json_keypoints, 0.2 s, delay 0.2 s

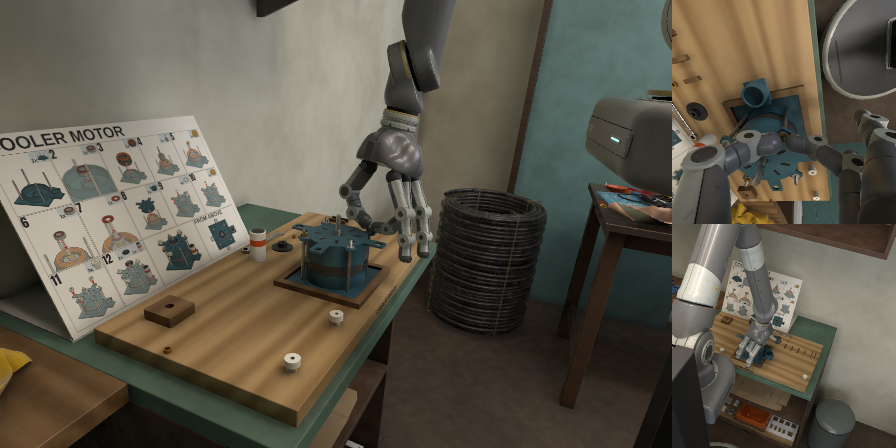R 462 -74 116, 14 12 -98, -92 39 -9, 4, tips 0 -15 158, 30 95 176, 0 12 160, -30 95 176. Camera 305 635 379, 28 -90 -34, -95 -32 6
{"arm": {"points": [444.8, -88.9, 233.9, 472.9, -79.0, 117.0, 451.3, -69.8, 115.0], "thumb": [0.0, -15.1, 157.7], "index": [30.3, 94.8, 176.0], "middle": [0.0, 11.8, 160.3], "ring": [-30.3, 95.1, 175.8]}}

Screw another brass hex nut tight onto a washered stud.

{"arm": {"points": [443.8, -90.0, 233.1, 473.9, -69.9, 117.9, 448.9, -81.1, 112.7], "thumb": [0.0, -16.9, 157.7], "index": [30.3, 95.7, 175.8], "middle": [0.0, 14.0, 160.3], "ring": [-30.3, 94.7, 176.0]}}
